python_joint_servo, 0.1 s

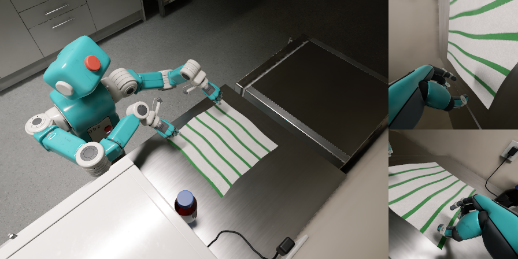R joints 99 -10 -87 102 -132 79 -61, 277 198 972, -3 49 -87, 99 12 3, 20, tips 10 10 82, 10 51 82, 4 29 49, -7 26 44, -14 26 40. L joints -2 53 50 122 49 -94 -25, 278 408 972, 9 50 -86, -99 13 -3, 20, tips 10 -10 82, 10 -52 83, 4 -29 49, -7 -26 44, -14 -26 39. Torso joints 315. Camera 735 -118 1798, -42 37 -83, 67 74 -1
right.servo_j([1.733, -0.171, -1.524, 1.784, -2.308, 1.372, -1.057])
right.gripper.move(0.020)
right.move_thumb(0.010, 0.010, 0.082)
right.move_index(0.010, 0.051, 0.082)
right.move_middle(0.004, 0.029, 0.049)
right.move_ring(-0.007, 0.026, 0.044)
right.move_little(-0.014, 0.026, 0.040)
left.servo_j([-0.037, 0.927, 0.871, 2.127, 0.852, -1.642, -0.434])
left.gripper.move(0.020)
left.move_thumb(0.010, -0.010, 0.082)
left.move_index(0.010, -0.052, 0.083)
left.move_middle(0.004, -0.029, 0.049)
left.move_ring(-0.007, -0.026, 0.044)
left.move_little(-0.014, -0.026, 0.039)
torso.move(0.315)

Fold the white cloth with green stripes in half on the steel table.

right.servo_j([1.698, -0.192, -1.567, 1.766, -2.354, 1.347, -1.035])
right.gripper.move(0.019)
right.move_thumb(0.010, 0.011, 0.082)
right.move_index(0.010, 0.051, 0.083)
right.move_middle(0.004, 0.029, 0.050)
left.servo_j([-0.067, 0.879, 0.871, 2.108, 0.824, -1.589, -0.477])
left.move_thumb(0.009, -0.010, 0.082)
left.move_middle(0.004, -0.029, 0.050)
left.move_ring(-0.007, -0.027, 0.044)
